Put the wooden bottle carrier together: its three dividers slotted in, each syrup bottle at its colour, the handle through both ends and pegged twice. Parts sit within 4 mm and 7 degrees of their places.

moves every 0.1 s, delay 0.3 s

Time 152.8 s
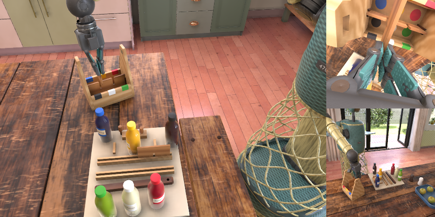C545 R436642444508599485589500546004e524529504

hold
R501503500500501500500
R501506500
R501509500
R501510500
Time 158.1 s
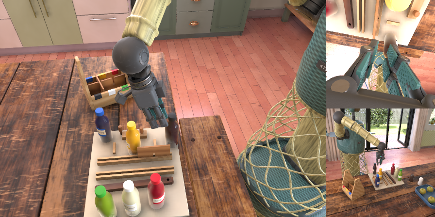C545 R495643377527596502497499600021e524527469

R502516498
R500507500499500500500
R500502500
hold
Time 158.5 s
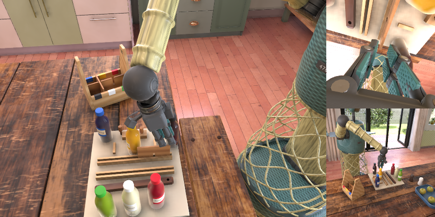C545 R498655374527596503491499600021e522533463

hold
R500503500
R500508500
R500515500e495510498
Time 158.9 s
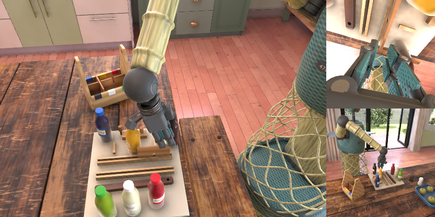C545 R498656373527596503491500600021e522533464

R500519500e494513497
R500517500
R500511500
R500505500
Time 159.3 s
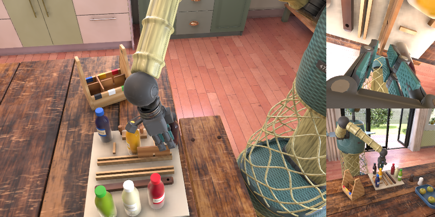C545 R497661374527596503491500600021e520537463

hold
hold
R500500500500500500479
hold
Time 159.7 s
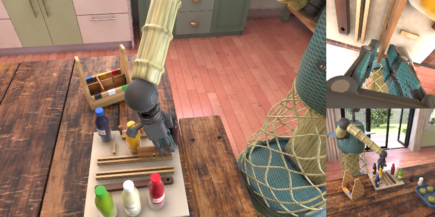C545 R497664374527596503491500600021e519539462

hold
hold
R501499499
hold
R500496500
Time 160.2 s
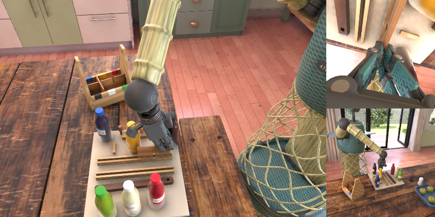C545 R497665374527596503491500600004e519539462

R500490500
R500479500
R501466500e507483509
R501454500e510477512
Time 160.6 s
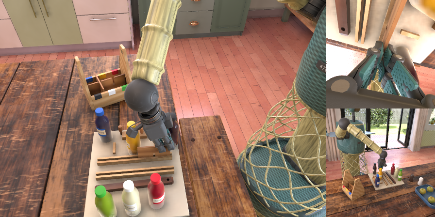C545 R497663374527596503491500600004e520538462

R501447500e512475512
R499443501501501500500e513474513
R498443502501503500500
R496444506500506500500
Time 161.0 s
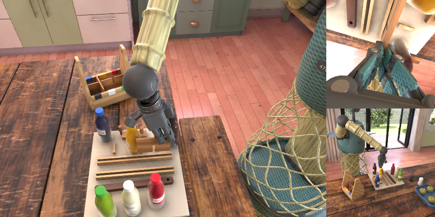C545 R498648374527596502491500600004e524528467

R492447514500511500500e515475522
R485457523500515501500e513480529
R478471533500518501500e510485532
R475487539500519501500e507490532
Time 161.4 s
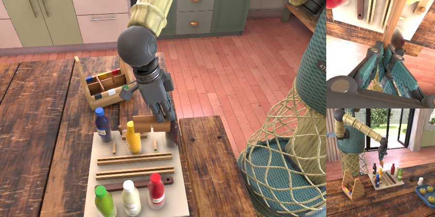C545 R496623375526596501498500600004e531517474

R473501541501519502500e505495531
R473511541501519502500e502499528
R473517541501519502500e501501525
R474520540501519502500e501502522
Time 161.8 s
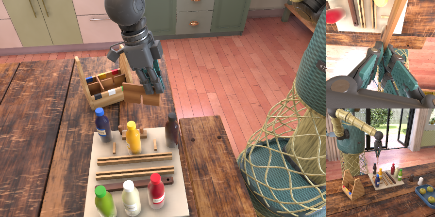C545 R487613390524597494524500597004e534512488

R474521540502519502500e500504521
R475520539502519502500
R475520540501519502500
R475520539501519502500
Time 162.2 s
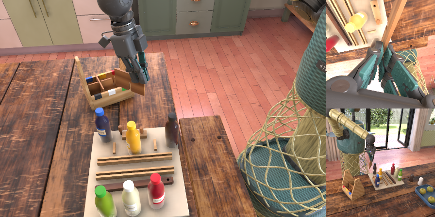C545 R475621408519597488551500586004e534513499

R474521540502519502500e499506515
R474522541502519501500
R473522542501518501500
R474520540501514501500
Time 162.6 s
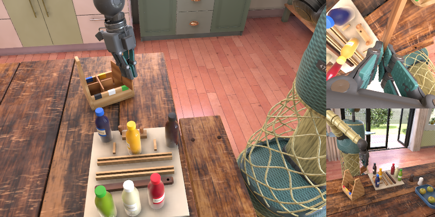C545 R465630425514598485573500568004e534515506

R476519536502510501500e494513512
R481516529501506501500
R488511520
R494505511
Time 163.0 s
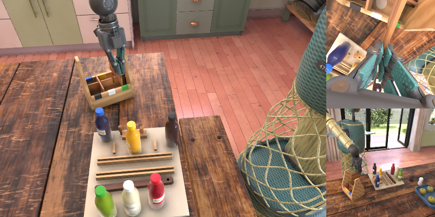C545 R453639443509598484587500549004e532520511

hold
hold
hold
hold
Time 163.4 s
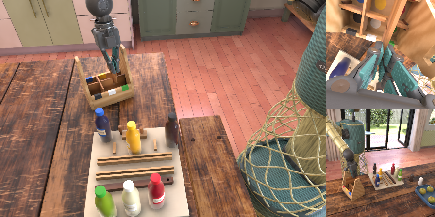C545 R449643451508598484589500546004e531523514

R501502500501500500500
R501506500
R501509499
R501511499
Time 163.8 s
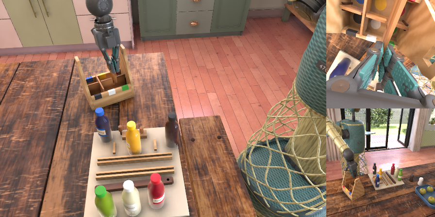C545 R449643451508598485589500546004e531523514

R501510500
R500509500
R500507499499501500500
R501505499498501499500
